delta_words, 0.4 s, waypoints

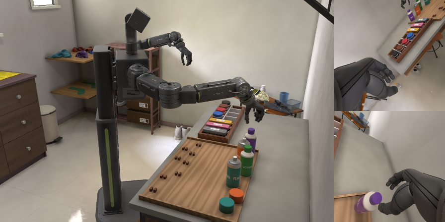R 388 545 1243, 0 100 0, 92 0 40, 42, tips 13 12 104, 20 67 105, 5 67 105, -8 34 56, -18 33 50. L 129 461 2015, 0 100 0, -81 0 58, 15, tips 13 -25 105, 20 -53 105, 5 -54 105, -9 -34 55, -18 -33 50. Base. Camera 734, 0 37 93, 100 0 0

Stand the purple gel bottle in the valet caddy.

R down 41 away 2 tipaway 0 open 1t500500500i500499500m500500500r500500500l501500500 L open 1t499500499i500500500m500500500r500500499l500500500 B500500500
